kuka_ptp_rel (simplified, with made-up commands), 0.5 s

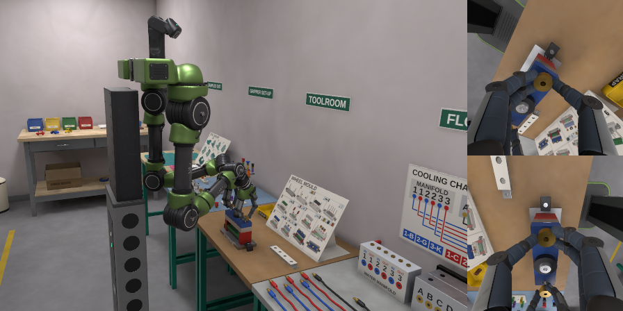R joints -29 -12 124 -15 -75 -158, 404 -74 1000, -1 0 -100, -100 -10 1, 20, tips 0 -19 145, 12 18 146, -12 19 147. L joints -33 -8 121 -35 -91 -125, 405 83 999, 0 0 -100, 87 49 0, 19, tips 0 17 145, 12 -19 146, -12 -19 147. Torso joints 762. Base. Camera -322 -1433 1660, 42 87 -24, 90 -43 2

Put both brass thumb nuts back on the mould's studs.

R: PTP_REL {A1 -3.22, A2 1.60, A3 -2.30, A4 -11.01, A5 -6.23, A6 17.79}
R: GRIP(4.6)
L: PTP_REL {A1 2.41, A2 -2.38, A3 1.32, A4 8.31, A5 9.59, A6 -14.72}
L: GRIP(4.6)
